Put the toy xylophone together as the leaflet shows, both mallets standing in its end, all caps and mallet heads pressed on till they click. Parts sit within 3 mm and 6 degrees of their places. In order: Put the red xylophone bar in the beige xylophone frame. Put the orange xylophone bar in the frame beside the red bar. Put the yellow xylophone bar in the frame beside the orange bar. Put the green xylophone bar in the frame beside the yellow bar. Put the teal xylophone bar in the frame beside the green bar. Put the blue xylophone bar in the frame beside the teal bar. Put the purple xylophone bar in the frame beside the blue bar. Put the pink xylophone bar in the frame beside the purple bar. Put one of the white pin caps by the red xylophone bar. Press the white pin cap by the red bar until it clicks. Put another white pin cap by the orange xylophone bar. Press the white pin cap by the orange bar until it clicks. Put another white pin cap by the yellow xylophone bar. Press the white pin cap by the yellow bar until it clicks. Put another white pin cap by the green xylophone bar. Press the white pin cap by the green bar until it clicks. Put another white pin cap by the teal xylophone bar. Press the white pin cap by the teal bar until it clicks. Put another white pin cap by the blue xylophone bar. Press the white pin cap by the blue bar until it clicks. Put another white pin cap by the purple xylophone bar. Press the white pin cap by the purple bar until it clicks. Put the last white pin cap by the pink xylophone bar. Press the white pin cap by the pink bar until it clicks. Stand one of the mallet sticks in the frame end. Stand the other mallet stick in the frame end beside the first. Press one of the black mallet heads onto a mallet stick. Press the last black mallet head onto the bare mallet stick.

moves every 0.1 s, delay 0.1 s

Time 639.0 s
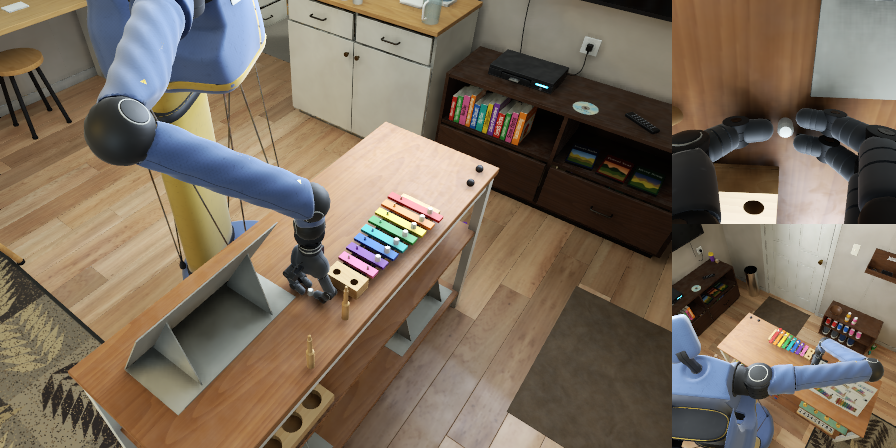C544 R488781473500600500420500560022t500477659i515522660m485522660e410626442

R500498501t500504500i500495500m500495500
Rt500505500
Ri500495500m500495500
Rt500503500i500494500m500495500
Rt500503500i500495500m500495500
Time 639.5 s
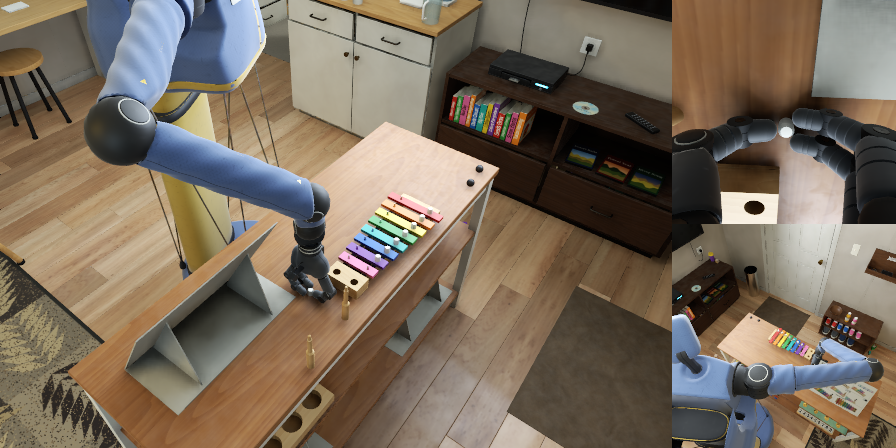C544 R489781473500600500420500560013t500482659i515517660m485517660e410626442

Rt500503500i500494500m500495500
Rt500504500i500494500m500494500
Rt500499500i500499500m500498500
Rt500501498i500499498m500499498
hold
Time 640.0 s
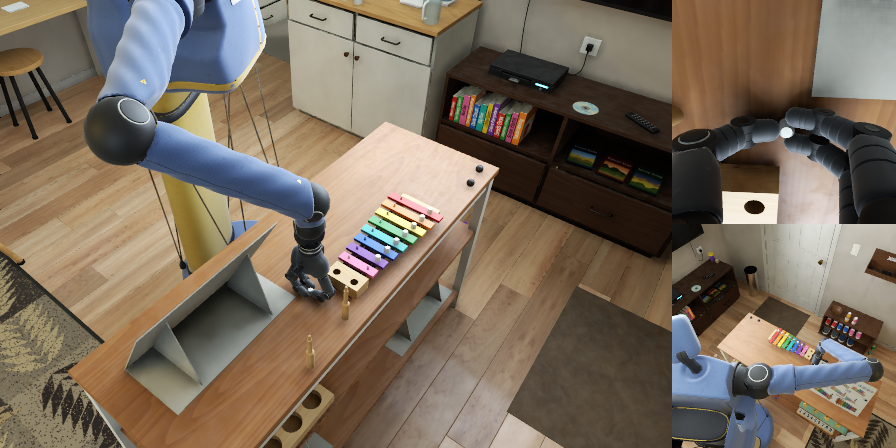C544 R489781473500600500420500560005t500484659i515511661m485511661e410626442

Rt500503499i500498499m500498499
R499495501
R500490502
R505482503e501495500
R513475506e506494500
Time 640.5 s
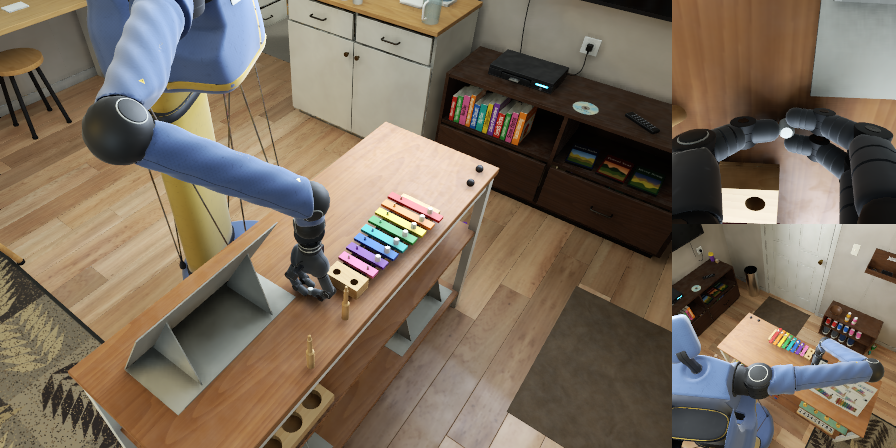C544 R489779473500600500420500560005t500484659i515511660m485511660e409626442

R525473510e515495500
R533475513e526496501
R539477514e532498502
R540479515e537499504
R540481516e539498505
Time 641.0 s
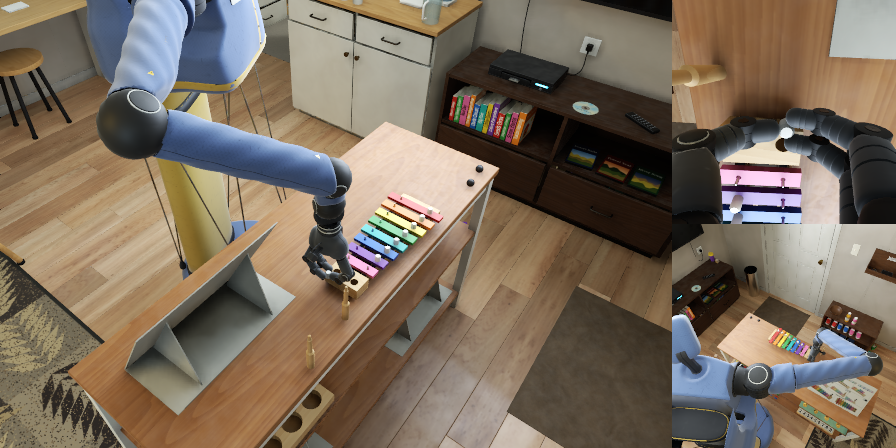C544 R503766478500600500420500560005t500484659i515511660m485511660e418623443

R541484516
R540492516
R537500514
R525508510
R511512505
